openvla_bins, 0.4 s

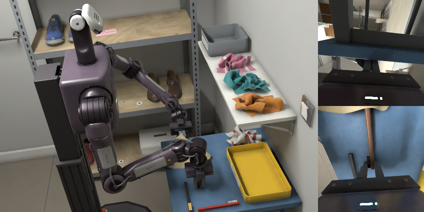R 172 336 1581, 9 82 57, 99 -13 3, 19. L 122 168 1829, 10 56 -82, 99 -12 3, 2. Base. Camera 1207, -9 -82 -57

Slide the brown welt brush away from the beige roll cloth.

132 141 108 129 135 134 39 128 128 128 128 128 128 8 128 128 128
